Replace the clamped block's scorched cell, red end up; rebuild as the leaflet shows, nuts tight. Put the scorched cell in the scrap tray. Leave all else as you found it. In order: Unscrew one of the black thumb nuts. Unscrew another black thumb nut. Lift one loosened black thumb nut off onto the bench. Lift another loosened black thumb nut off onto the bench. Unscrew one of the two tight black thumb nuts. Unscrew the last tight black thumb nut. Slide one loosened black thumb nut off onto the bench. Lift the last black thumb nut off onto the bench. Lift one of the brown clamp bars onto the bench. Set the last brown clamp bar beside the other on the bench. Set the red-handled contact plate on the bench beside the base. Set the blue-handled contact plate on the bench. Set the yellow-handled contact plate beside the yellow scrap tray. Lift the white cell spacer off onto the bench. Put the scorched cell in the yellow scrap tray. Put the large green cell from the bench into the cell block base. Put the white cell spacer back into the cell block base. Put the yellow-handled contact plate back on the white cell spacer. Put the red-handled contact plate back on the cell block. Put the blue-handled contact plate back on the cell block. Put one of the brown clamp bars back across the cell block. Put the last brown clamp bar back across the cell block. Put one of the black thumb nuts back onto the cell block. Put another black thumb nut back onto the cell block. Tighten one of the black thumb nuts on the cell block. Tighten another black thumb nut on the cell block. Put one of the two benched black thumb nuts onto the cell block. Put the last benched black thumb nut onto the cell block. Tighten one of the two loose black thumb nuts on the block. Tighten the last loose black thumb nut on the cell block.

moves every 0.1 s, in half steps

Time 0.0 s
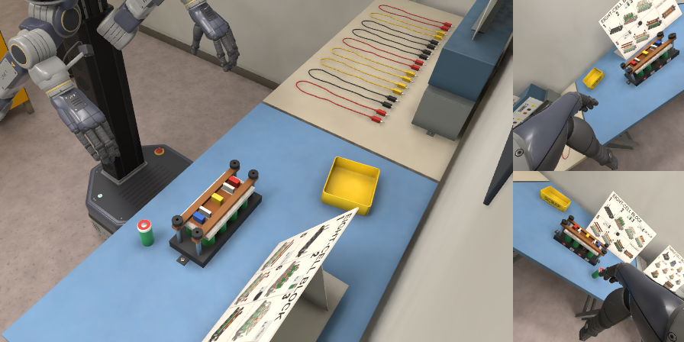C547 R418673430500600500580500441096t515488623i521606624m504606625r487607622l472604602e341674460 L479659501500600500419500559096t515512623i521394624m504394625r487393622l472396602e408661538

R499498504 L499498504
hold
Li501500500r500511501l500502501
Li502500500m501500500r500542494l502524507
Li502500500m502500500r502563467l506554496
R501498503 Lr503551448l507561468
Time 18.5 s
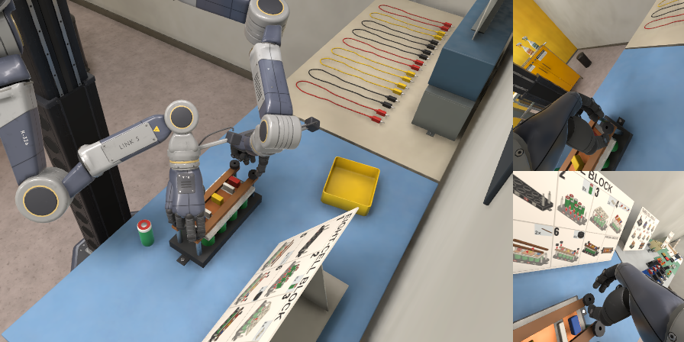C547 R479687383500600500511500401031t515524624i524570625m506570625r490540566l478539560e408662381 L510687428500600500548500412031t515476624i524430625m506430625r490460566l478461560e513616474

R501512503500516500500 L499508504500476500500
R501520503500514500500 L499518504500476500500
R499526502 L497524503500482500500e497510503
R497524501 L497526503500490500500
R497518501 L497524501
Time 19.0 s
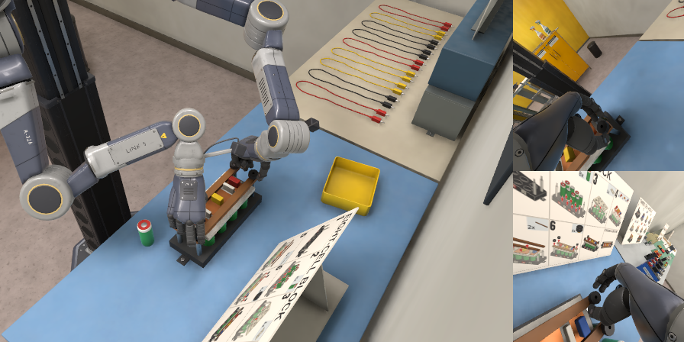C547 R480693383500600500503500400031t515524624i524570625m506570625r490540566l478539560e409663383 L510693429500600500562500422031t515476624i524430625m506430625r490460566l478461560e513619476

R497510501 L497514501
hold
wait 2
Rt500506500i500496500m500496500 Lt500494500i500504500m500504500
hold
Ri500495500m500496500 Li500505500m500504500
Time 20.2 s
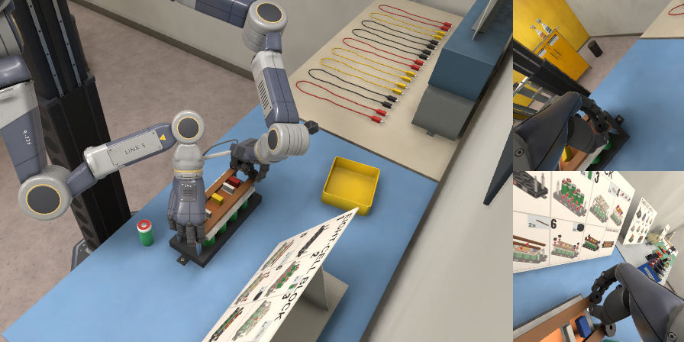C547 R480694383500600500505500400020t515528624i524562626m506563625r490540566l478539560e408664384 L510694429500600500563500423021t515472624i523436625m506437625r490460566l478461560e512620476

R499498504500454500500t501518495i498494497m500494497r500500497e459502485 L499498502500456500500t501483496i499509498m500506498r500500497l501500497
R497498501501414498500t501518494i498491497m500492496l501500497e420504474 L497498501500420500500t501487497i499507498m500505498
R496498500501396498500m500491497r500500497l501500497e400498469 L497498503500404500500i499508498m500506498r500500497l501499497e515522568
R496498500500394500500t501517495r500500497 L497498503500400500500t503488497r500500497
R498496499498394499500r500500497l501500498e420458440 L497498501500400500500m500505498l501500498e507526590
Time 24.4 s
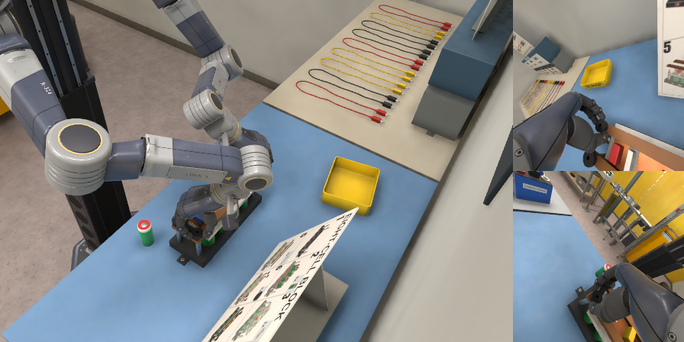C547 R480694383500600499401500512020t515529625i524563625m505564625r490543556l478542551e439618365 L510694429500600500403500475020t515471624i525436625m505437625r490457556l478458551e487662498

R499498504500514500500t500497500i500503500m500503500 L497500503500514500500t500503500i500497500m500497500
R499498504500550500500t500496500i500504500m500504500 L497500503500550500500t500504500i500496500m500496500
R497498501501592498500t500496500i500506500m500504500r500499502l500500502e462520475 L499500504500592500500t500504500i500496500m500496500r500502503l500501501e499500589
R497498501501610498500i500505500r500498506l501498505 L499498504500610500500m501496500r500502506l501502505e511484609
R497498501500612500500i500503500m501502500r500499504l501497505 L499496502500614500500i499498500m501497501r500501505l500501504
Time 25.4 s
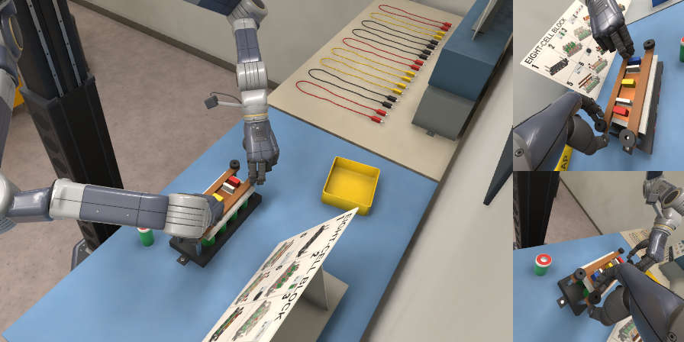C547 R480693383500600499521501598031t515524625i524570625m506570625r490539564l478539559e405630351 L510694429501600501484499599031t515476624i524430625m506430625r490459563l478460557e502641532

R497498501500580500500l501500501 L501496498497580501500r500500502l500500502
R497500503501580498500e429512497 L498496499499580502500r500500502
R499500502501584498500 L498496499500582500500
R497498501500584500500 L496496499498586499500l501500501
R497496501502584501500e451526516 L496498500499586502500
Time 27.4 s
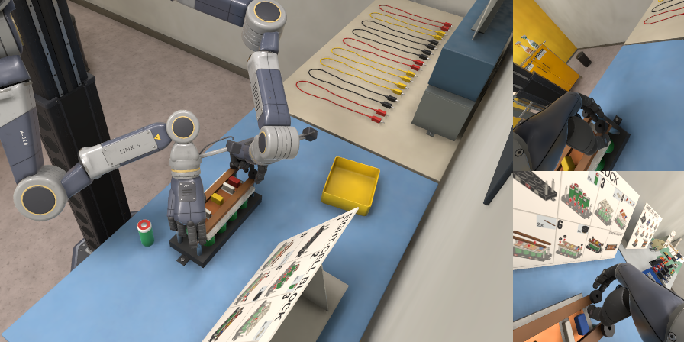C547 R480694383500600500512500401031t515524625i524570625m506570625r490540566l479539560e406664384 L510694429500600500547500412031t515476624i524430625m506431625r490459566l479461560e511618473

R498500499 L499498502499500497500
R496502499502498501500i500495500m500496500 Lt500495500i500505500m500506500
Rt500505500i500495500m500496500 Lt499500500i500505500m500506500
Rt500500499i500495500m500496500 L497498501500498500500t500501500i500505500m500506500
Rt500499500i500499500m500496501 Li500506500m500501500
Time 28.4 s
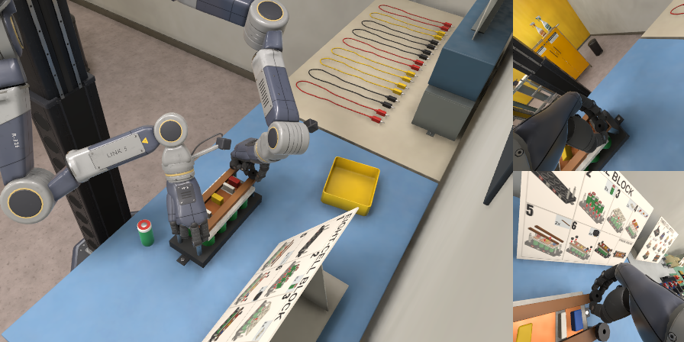C547 R479694383499600500541501409018t515530624i524564626m507563625r490540563l479539558e400665382 L510694429501600500571499430018t514471624i524438625m506438626r490459563l479461557e513619476

R497498501500392500500r500500497e404488464 L497496501499392502500r500500497l501499497e516524566
R497498501501392498500t501512497i498492498m499495498l501501498 L497496501497392501500
R497496501501390498500t501513496i498491497r500500497l500500498e430442425 L497496501498392499500t501491498i499505499m500507498r499500497l500500498e510526598
R500496500501392498500t501514496m500494498l500500498 L499496502497390501500r499500497l500500498
R500496500502398501500i499490497r500501497l500500498 L499496502497398501500i499506499l500500498e496526603
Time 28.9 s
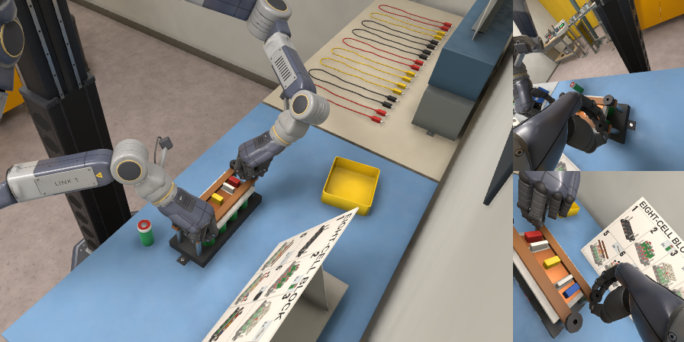C547 R479694382499600500599501489017t515531624i524564626m506562625r490540559l479540554e379654366 L510694428501600500597499526019t515471624i524438625m506438626r490460559l479460554e516627501

R499494502502406501500l500501498 L499496502499406502500t501488497i498507498m500508497r500499498l500499498
R501496503503410499500 L497498501499410502500t501486496i498508497r500499498e483518585
R501496503503412499500t502513496r499501498l500501498e534446461 L497498501498412499500t501487496l500499499
R499496504501414498500 L499498502498412499500t501490497i499505498m499506497r500499499l500499499
R498496506501412498500 L499496502500412500500
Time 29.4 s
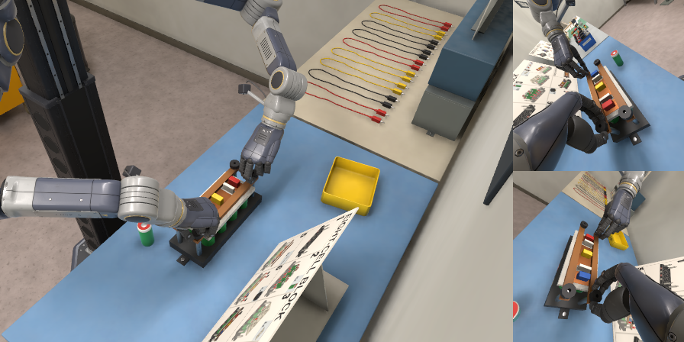C547 R479694382500600499575501566017t514531624i524564626m507563625r490541556l478541552e385636352 L510694428501600500544500590019t515472624i524438625m506438626r490458557l478459551e511631524

R498496506502412501500m499494497r500502499l500501499 L497496501500414500500r500499499l500499499e470526546
R497496503502416501500 L499496502498418499500t501488497i499506498m500507497r500499499e451560533
R497496503500418500500 L501496503498418499500t501486497i499507498m500508497e446570518
R497496503500412500500t503512497i498492498m500496498 L500498504500414500500t501486496
R497496503500408500500t503511497e599472514 L500498504500408500500
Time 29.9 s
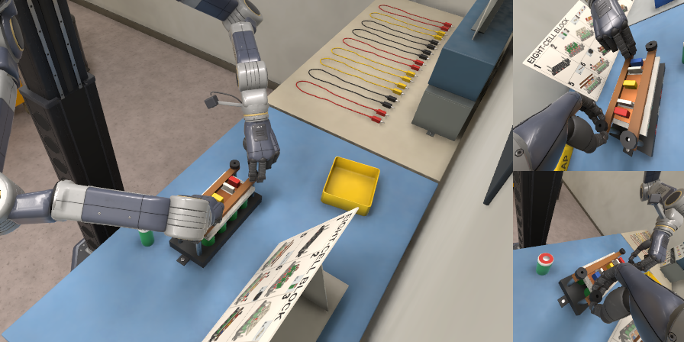C547 R480694383500600500502500600017t514530624i524563626m506562625r490543556l478542551e405632351 L510694428500600500466500594018t515471624i524438625m506438626r490457556l478458551e498645532

R495498502500400500500t503513497 L499498504501400498500
R496498500500394500500t503514496i499491497m500495498e605466533 L498500506499392497500
R496498500500392500500 L496500505499388497500
R496498500500390500500t503513497i499492498m500496499e586468543 L495498502501390498500e468542398
R496498500500390500500t502511497i499494498m500498499 L497500503502390501500
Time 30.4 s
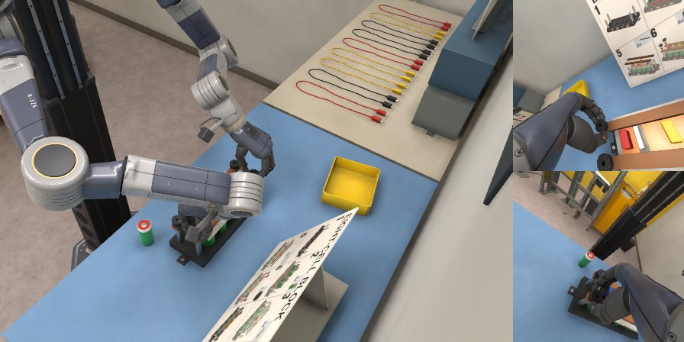C547 R480694383500600501416500554018t515530625i524563626m506562625r490543556l478542551e431623360 L510694429500600499402501521018t515471624i524438625m506438626r490457556l478458551e483664514

R496498499498392499500t502513497i499493498m500497499 L499500502502390501500e512498389
R496500499498420499500t502511497i499493498m500498499 L497498501501420498500
R496498499499464502500 L497498501501464498500
Rt502513496m500497499 L497498501
Rt503515496i499492498m500496499
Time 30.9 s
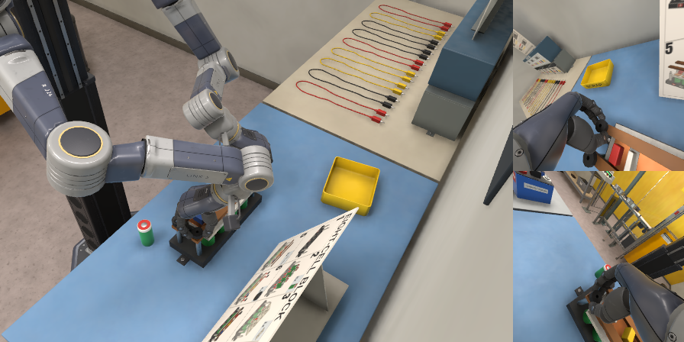C547 R480694383499600501400499510018t515530624i524563626m506562625r490543556l478542551e438620365 L510694429501600499404501473018t515471624i524438625m506439626r490457556l478458551e484664497

Lt500487497
Rt501507498i500496499m500498499 Lt500494499i499503499m500504499
Rt500499500i500501500m500501500 L497498501500502500500t500501500i500499500m500499500
R496500499498506499500t500498500i500502500m500502500 L497498501500506500500t500501500i500498500m500498500
R496500499498512499500t500497500i500503500m500503500 L496498500500510500500t500502500i500497500m500497500
R497500501501540498500t501497500i500504500m500504500e488504491 L497498501500538500500t500503500i500496500m500496500
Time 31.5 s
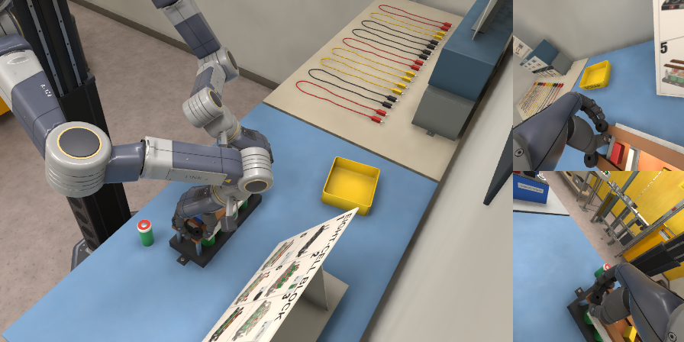C547 R479694383499600500402499518024t514526625i524565626m506564625r490543556l478542551e438620365 L510693429501600500402500481023t515474624i524435625m506436626r490457556l478458551e484664498

R499498502501582498500t501496500i500506500m500505500r500498502l500499502 L497500501500580500500t500504500i500494500m500492500r500501502l500501502e493504576
R499498502500608500500m500504500r500499504 L499500504500606500500t500502500i500496500m500494499r500501503l500501503
R497498503500614500500t500499500i500502500m500503500r500498507l501498506e429530461 L499498504501614498500m500497499r500502507l501502506e506484605
R497498503501612498500l501499503 L499496502501614498500r500501506l500501504
R499498502501610498500r500500504l501498503e403532462 L499498502500612500500l500500503e560434584
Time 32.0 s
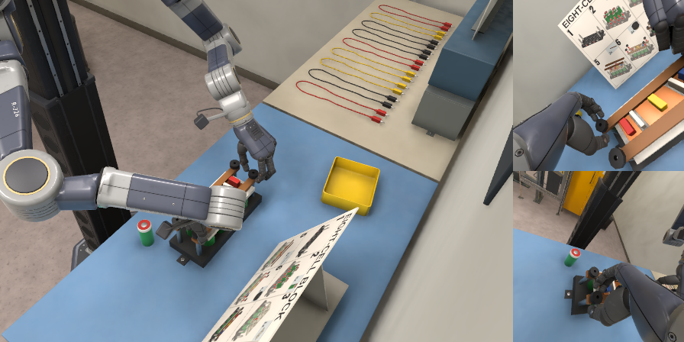C547 R479694383500600500462500592031t515523625i524570626m506570625r490541563l478540556e422626355 L510693429501600500431501573031t515476624i524430625m506430625r490460563l478460556e485661523

R499498502500606500500r500500502l501499503 L500498500499606502500r500500502l500500502
R499498502500600500500r500500502e403528481 L501496498499598502500r500500502
R499498502501594498500r500500502l500500502 L501496498499594502500r500500502
R497498501501590498500r500500502l500500501e412522495 L500496500500590500500r500500502l501500501e557434489
R497498501500588500500r500499501l500500501 L498496499500586500500
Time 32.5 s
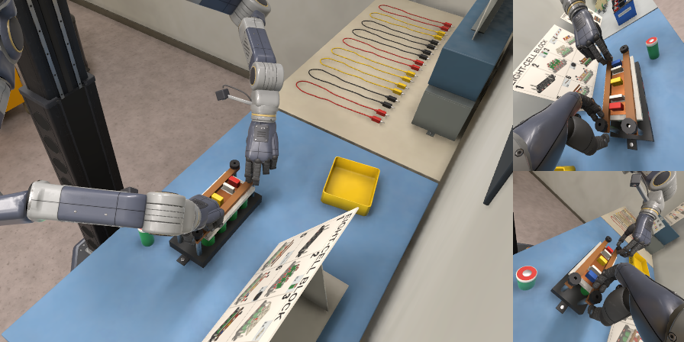C547 R480694383499600500551500586031t515523625i524570626m506570625r490541566l479539559e396634351 L510694429502600501515499599031t515476624i524430625m506430625r490460566l479460558e504639531

R497498501500588500500 L496496499499588502500
R497498501500588500500 L498496499499590502500l500501501
R499498502500584500500 L498498499499588502500
R499498502500582500500 L498498499500582500500e528480425
R497500501500584500500 L500498500500584500500
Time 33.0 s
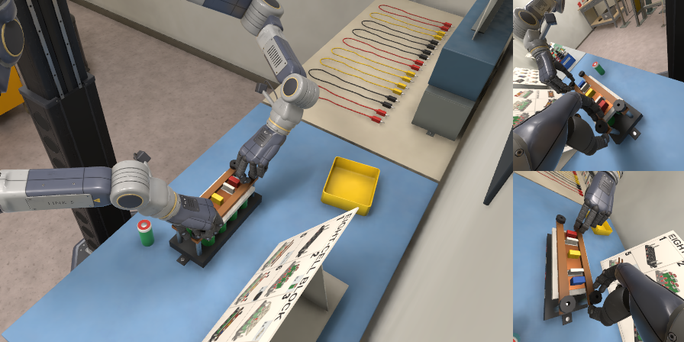C547 R480693383499600500597501523031t515523625i524570626m506570625r490540566l479539559e381638353 L510693429501600500582499557031t515476624i524430625m506430625r490460566l479461559e512633516

R497498501500586500500 L499498502500588500500
R497500501498594499500 L497500501500594500500e516468401
R496502500497604501500 L499500502501602498500
R495502502497610501500 L499498502501608498500
R497502503499612504500e580558577 L499500502501610498500e487466397
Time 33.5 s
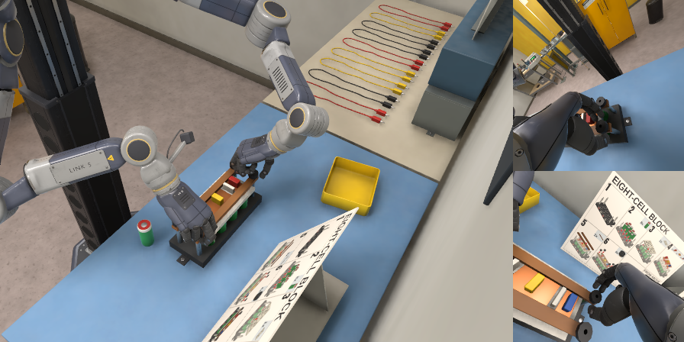C547 R479693383501600501582500443031t515523625i524570626m506570625r490540566l479539559e384660372 L510693429501600499597499476031t515476624i524430625m506430625r490460566l479461559e515626490

R497502501499614504500e599532556 L499502502501612498500
R497504501497612503500 L499500502503610499500
R497504503497590503500 L499500502503588499500
R497502503499546504500 L499500502501546498500
R497500503499512502500
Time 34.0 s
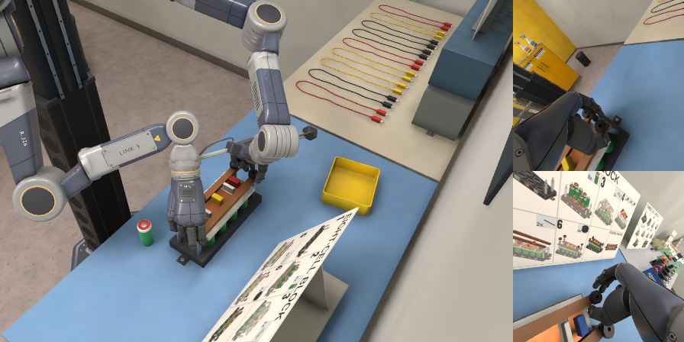C547 R480694383500600500512500401031t515523625i524570626m506570625r490540566l479539559e405664383 L510694429501600500547499412031t515476624i524430625m506430625r490460566l479461559e512620474

L497498501500500500500
hold
hold
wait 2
R498500499
hold
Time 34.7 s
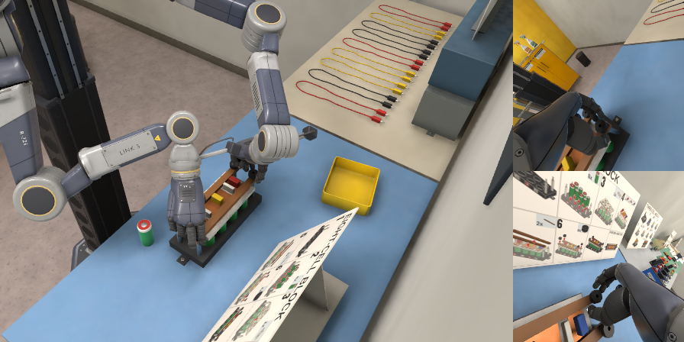C547 R479694383500600500512500401031t515523625i524570626m506570625r490540566l479539559e405664383 L510694429501600500547500412031t515476624i524430625m506430625r490460566l479461559e511620474

R498498499
hold
hold
R499498502t500504500i500495500m500497501e505496493 L499500502t500497500i500504500m500503500
Rt500506500i500493500m500496501e505494491 Lt500495500i500505500m500504500
R499498502t500506500i500493500m500495500 Li500505500m500504500
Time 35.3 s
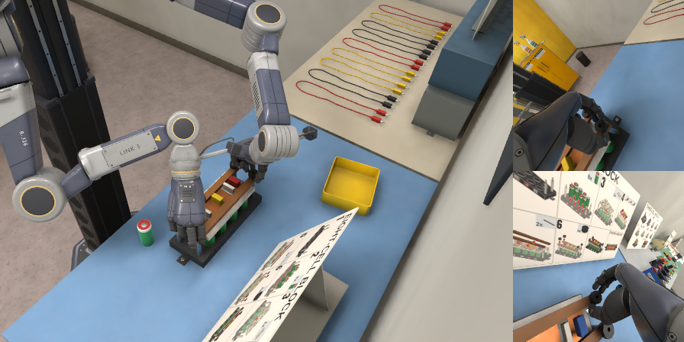C547 R480694382500600500512500401025t515526625i524566626m506567626r490540566l479539559e406663382 L510694429501600500547500412026t515474624i524433626m506432625r490460566l479461559e511620474

Rt500506500i500493500m500494500 L497500501500498500500t500496500i500505500m500504500
R499500502500498500500t500500499i500493499m500494499 Lt500496500i500505500m500504500
R497500501i500498499m500494499 Lt500501500i500506500m500504500
R497498503500498500500t501507499i499496499m500498499 L499498502500498500500t500499500i500502500m499500500
R498498506500490500500t501514497i499494498m500497498r500501498l500500498 L499498502500490500500t500493498i499503498m500502499r500500499l500500499e501496498
